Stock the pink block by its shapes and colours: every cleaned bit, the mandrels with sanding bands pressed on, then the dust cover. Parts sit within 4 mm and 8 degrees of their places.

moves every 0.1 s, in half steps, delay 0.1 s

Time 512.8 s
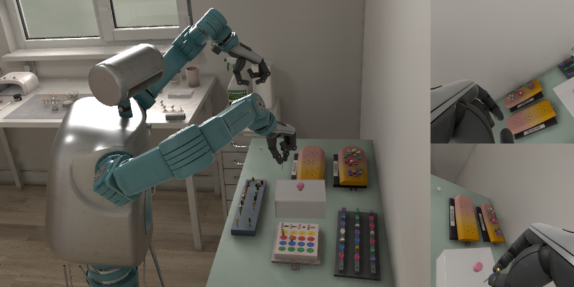C527 R536672556505600503584494555000t515536624i516553625m507544568e477621476 L519635611500600500401500489008t518469606i518437608m506457574e470615671

R511540412
R511540412e470550443
R511540412e470552449
R513540412
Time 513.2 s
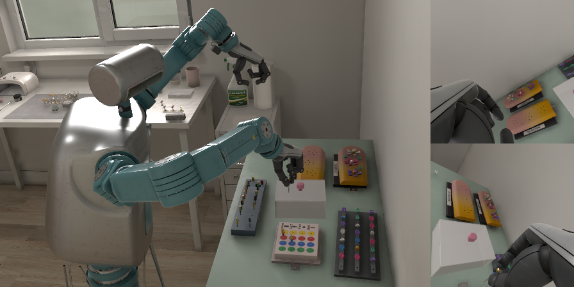C527 R538679540505600503583494555000t515536624i516553625m507544568e472628466 L519635611500600500401500489008t518469606i518437608m506457574e470615671

R513540412
R511544416
R509554435
R506562459
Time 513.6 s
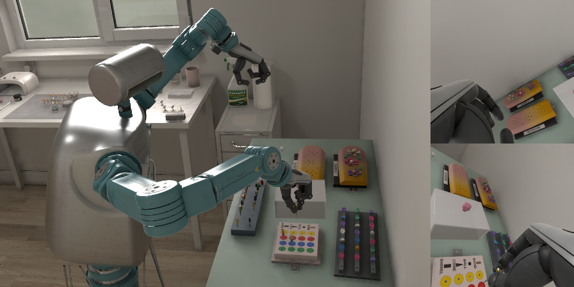C527 R540688521505600503583494555000t515536624i516553625m507544568e465638457 L519635610500600500401500489008t518469606i518437608m506457574e470615671

R502554480
R501540494
R500522500
R500510502
